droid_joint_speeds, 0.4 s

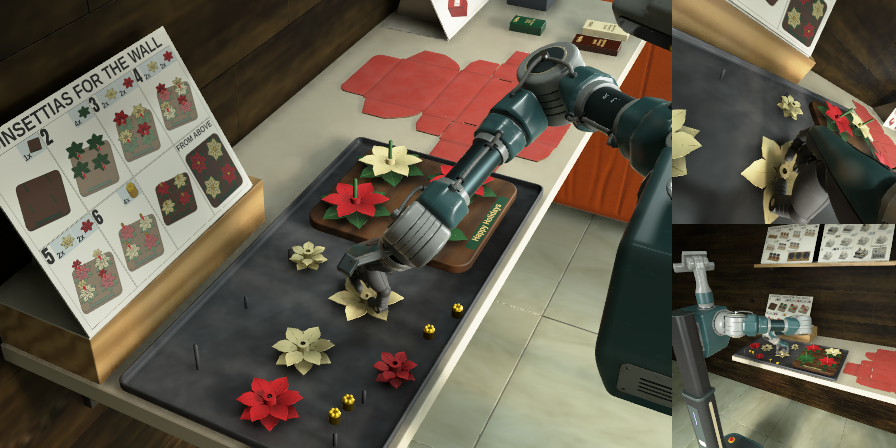R joints 79 46 -111 115 34 -83 116, 500 -163 6, 0 -1 -100, 85 -53 1, 14, tips 17 27 107, 17 67 107, 6 43 74, -10 40 66, -21 39 59. Torso joints 732. Base. Camera 32 806 955, 38 -71 -60, -88 -47 -1

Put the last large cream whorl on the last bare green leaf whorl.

[0.00, 0.00, 0.00, 0.00, 0.00, 0.00, 0.00, 0.93, 0.002, 0.014, -0.001, 0.000, -0.010, 0.002, 0.000, 0.000, 0.000, 0.000, 0.000, 0.000, 0.000, 0.000, 0.000, 0.000, 0.000, 0.000, 0.000]
